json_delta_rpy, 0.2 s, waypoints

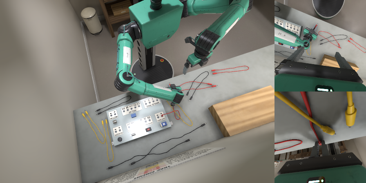R 478 -104 16, -66 27 -70, -38 -92 0, 11. L 554 -47 346, 0 0 -100, 0 100 0, 110. Base. Camera 813 -467 1033, -38 10 -92, 46 88 -10

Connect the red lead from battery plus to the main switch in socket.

{"right": {"position": {"x": 0.1, "y": -1.1, "z": 5.6}, "rotation": {"roll": 0.1, "pitch": -0.1, "yaw": 0.0}, "grip": 0.00}, "left": {"position": {"x": 0.1, "y": 0.0, "z": 0.0}, "rotation": {"roll": -0.1, "pitch": -0.1, "yaw": 0.0}}}
